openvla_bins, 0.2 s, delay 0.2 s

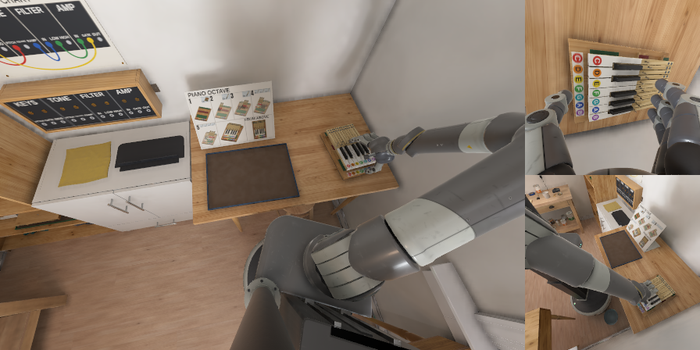R 485 -97 939, -13 5 99, -31 -95 1, 139, tips 0 -83 176, 30 80 178, 0 80 178, -30 80 178. Base. Camera 919, 0 -44 -90

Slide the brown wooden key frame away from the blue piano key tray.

128 131 131 129 129 129 234 128 128 128 128 128 128 128 128 128 128 128 128 128 128 128
